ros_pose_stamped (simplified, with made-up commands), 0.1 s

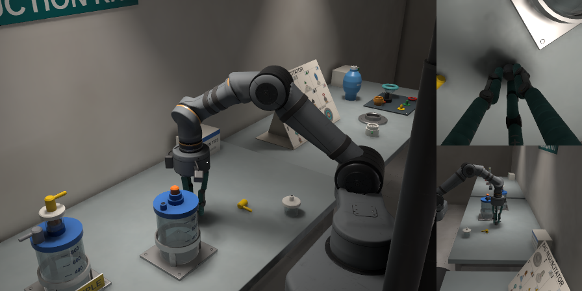R 548 -12 32, -1 0 -100, -9 100 0, 22. Camera -172 782 740, 56 -71 -42, -79 -61 -2
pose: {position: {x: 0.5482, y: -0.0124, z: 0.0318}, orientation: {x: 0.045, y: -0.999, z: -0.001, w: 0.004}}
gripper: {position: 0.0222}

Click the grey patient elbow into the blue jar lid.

pose: {position: {x: 0.5482, y: -0.0124, z: 0.0372}, orientation: {x: 0.049, y: -0.999, z: -0.002, w: 0.003}}
gripper: {position: 0.0004}
